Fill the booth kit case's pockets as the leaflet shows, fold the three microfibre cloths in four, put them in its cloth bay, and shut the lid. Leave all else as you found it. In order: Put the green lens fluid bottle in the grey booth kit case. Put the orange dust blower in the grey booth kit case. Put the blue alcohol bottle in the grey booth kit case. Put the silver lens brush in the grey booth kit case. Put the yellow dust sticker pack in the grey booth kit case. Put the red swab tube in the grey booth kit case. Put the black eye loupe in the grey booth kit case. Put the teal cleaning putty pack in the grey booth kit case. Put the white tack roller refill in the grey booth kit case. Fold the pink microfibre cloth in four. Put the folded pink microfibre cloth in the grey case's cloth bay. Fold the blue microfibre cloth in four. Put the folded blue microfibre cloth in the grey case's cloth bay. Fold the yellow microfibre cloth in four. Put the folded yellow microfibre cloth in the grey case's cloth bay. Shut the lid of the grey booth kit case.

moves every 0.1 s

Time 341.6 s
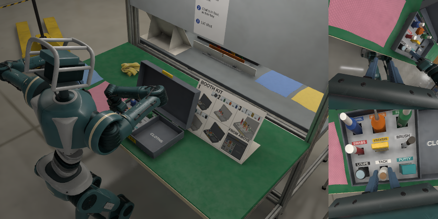C541 R444805592518596521577500437026e494729542 L383780626541588477577453456030e296736600

hold
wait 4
R499500500
R499501500
R500502500
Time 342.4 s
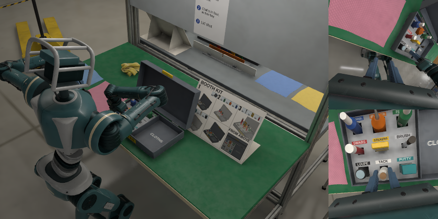C541 R444805592518596521577500437026e494729542 L383780626541588477577453456030e296736600

R500503500
R500503500500500500497
R500503500500500500497
R500504500
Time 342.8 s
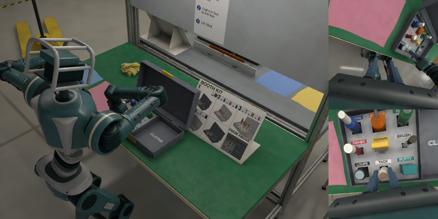C541 R444806592518596521577500437026e494730542 L383780626541588477577453456030e296736600

R500503500500500500497
R500501500
hold
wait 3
R500502500
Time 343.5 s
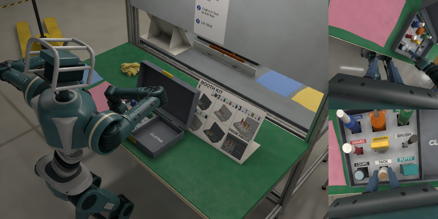C541 R444807592518596521577500437026e494730543 L383780626541588477577453456030e296736600

R500505500
R500507500
R500506500
R499506500500500500497
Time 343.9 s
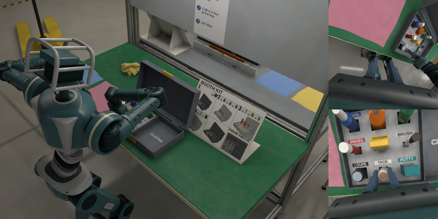C541 R444809592518596521577499437026e494731543 L383780626541588477577453456030e296736600

R499506500500500500497
R500506500500500500497
R500505500500500500497
R500504500
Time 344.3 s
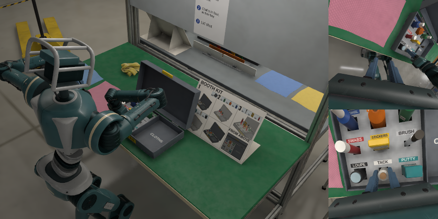C541 R444811592518596521577499437026e493733543 L383780626541588477577453456030e296736600

hold
hold
R500501500500499500512
hold
hold
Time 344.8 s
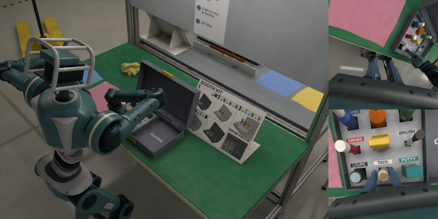C541 R444812592518596521578499437038e493733543 L383780626541588477577453456030e296736600

hold
hold
hold
R500498500 L502500500500499501500
R500495500 L504501500500497502500
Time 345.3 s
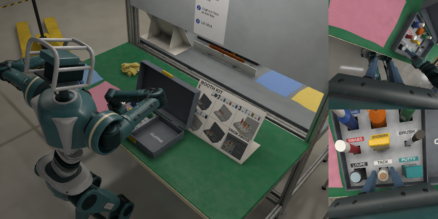C541 R444811592518596521578499437038e493733543 L383780626540589477578454457030e296735600

R500489500 L507501500500494503500
R501484500 L510501499500492504500
R502481499500499501500 L513501499501490506500
R504481498499496501500 L515502499501489507500
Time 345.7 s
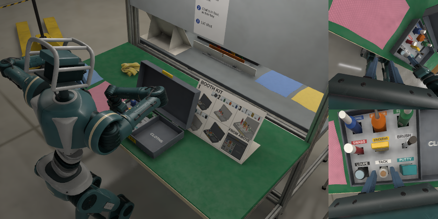C541 R444805592517596521579500438038e495730542 L388780626536592483585460467030e298733604

R507483497497492501500 L515502498501488507500
R509485496496489501500 L515502498501488507500
R512489494496486501500 L515502499501488507500
R514490494496484501500 L516502499500489507500
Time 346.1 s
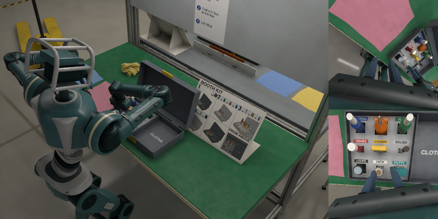C541 R448799590512597518588498453038e499726538 L394781625529595489593469482030e305727610

R515491493495483501500e514491485 L515501499500488506500
R515491493494483502497e512492486 L515501499501488506503
R515491493494483502500 L515501498501488507500
R516491493495483501500 L515502498501488507500
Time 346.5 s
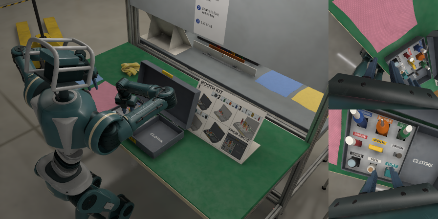C541 R455795587506599513597497476035e505723532 L401782624521598494598479498033e314721616

R516491492495483501500 L515501498501488507500
R515491492495483501500 L514501498501489507500
R515491493495483502500 L515501499500489507500
R515491493495483501500 L515502499500488506500
